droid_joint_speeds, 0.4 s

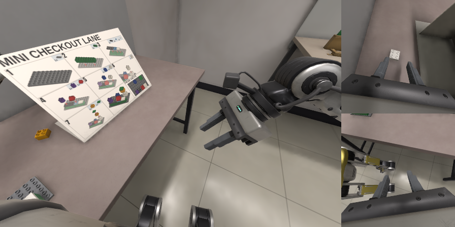R joints 68 48 -60 129 -78 76 -24, 307 -50 107, -12 58 -81, 98 20 0, 48. L joints 41 71 -25 57 -77 68 -53, 518 573 60, 63 -29 -72, -42 -91 0, 48. Torso joints 258. Base. Camera 119 15 372, 68 13 -72, 19 -98 0

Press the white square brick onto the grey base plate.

[0.00, 0.00, 0.00, 0.00, 0.00, 0.00, 0.00, 0.56, 0.65, -0.43, -0.24, -0.62, -0.44, 0.23, -0.19, 0.56, 0.000, 0.000, 0.000, 0.000]
